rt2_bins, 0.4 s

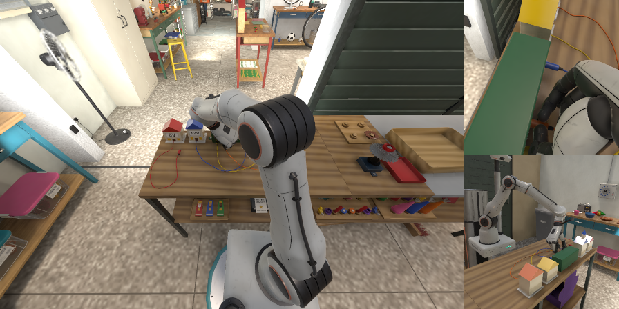R 634 246 901, 37 26 -89, -6 -95 -30, 0, tips 23 51 155, 26 78 158, 10 64 89, -15 61 80, -31 59 73. Camera 18 162 1516, 64 4 -77, 6 -100 0

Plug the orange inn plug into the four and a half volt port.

0 127 128 135 128 128 128 238 128 121 128 127 136 128 128 127 132 128 127 131 127 128 130
